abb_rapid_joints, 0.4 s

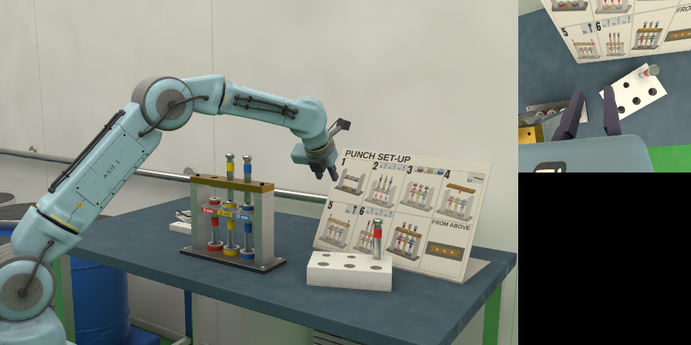R joints 26 37 0 67 13 49 126, 722 -258 240, 64 1 -77, 2 -100 0, 30. Torso joints 377. Base. Camera -463 -901 497, 80 58 -18, 59 -81 0
MoveAbsJ [25.8,37.0,0.0,67.1,12.6,49.0,126.5], vmax, fine, tool0;
g_MoveTo 30.5;
Set_torso [377.0];
Set_base [0.0,0.0,0.0];

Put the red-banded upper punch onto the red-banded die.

MoveAbsJ [31.5,45.1,0.3,60.8,18.4,43.9,124.9], vmax, fine, tool0;
g_MoveTo 39.3;
Set_base [0.1,0.0,0.0];
